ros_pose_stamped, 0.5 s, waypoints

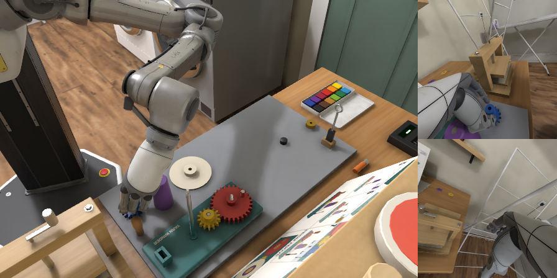R 562 7 290, 0 0 -100, 100 0 0, 104, tips 9 -10 133, 25 112 135, 7 113 135, -11 113 131. L 508 343 55, -16 -32 -93, -89 46 -1, 15, tips 15 -29 134, 17 -73 135, 7 -47 80, -11 -44 71. Camera 961 406 651, -68 17 -71, 27 96 -3
right_pose: {position: {x: 0.5623, y: 0.0072, z: 0.2904}, orientation: {x: 0.707, y: 0.707, z: -0.002, w: 0.000}}
right_gripper: {position: 0.1037}
right_thumb: {thumb_x: 0.0088, thumb_y: -0.0099, thumb_z: 0.1331}
right_index: {index_x: 0.0249, index_y: 0.1122, index_z: 0.1349}
right_middle: {middle_x: 0.0065, middle_y: 0.1127, middle_z: 0.1354}
right_ring: {ring_x: -0.0114, ring_y: 0.1131, ring_z: 0.1314}
left_pose: {position: {x: 0.5075, y: 0.3431, z: 0.0552}, orientation: {x: 0.511, y: -0.840, z: 0.098, w: 0.155}}
left_gripper: {position: 0.0152}
left_thumb: {thumb_x: 0.0150, thumb_y: -0.0286, thumb_z: 0.1340}
left_index: {index_x: 0.0167, index_y: -0.0734, index_z: 0.1352}
left_middle: {middle_x: 0.0067, middle_y: -0.0467, middle_z: 0.0796}
left_ring: {ring_x: -0.0107, ring_y: -0.0436, ring_z: 0.0709}

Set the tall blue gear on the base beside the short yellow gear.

right_pose: {position: {x: 0.5619, y: 0.0070, z: 0.2907}, orientation: {x: 0.707, y: 0.707, z: -0.001, w: 0.000}}
left_pose: {position: {x: 0.5074, y: 0.3431, z: 0.0500}, orientation: {x: 0.511, y: -0.840, z: 0.097, w: 0.153}}
left_gripper: {position: 0.0068}
left_thumb: {thumb_x: 0.0163, thumb_y: -0.0335, thumb_z: 0.1339}
left_index: {index_x: 0.0169, index_y: -0.0665, index_z: 0.1353}
left_middle: {middle_x: 0.0066, middle_y: -0.0473, middle_z: 0.0794}
left_ring: {ring_x: -0.0107, ring_y: -0.0437, ring_z: 0.0706}
